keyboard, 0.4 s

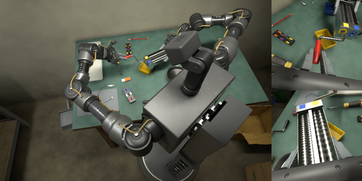R 131 926 785, -66 65 -36, -48 0 88, 74. L -119 901 761, 65 67 36, 48 1 -88, 19. Base. Camera 1059, -4 87 50, 100 5 0

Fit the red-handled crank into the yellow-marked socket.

R> x10 L> a3 s2 z25
